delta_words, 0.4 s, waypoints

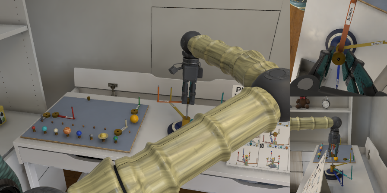R 178 495 939, 0 100 -8, 11 8 99, 30. Camera 669, 0 46 89, 100 0 0

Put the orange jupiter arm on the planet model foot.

R left 1 down 9 near 1 tipaway 5 close 30
